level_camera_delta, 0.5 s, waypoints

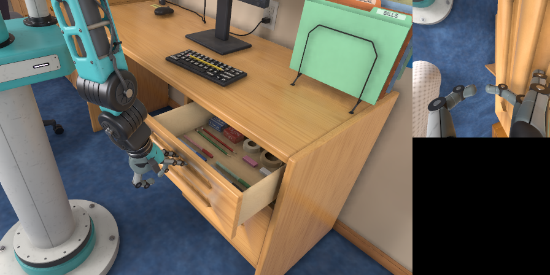R -94 559 548, 23 95 19, 73 -30 62, 13, tips 0 -15 108, 19 82 112, 0 13 109, -19 82 112. Camera 621, 3 61 79, 100 -6 0

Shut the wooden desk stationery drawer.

R583507571508499490499i500507493m500500500r500509490
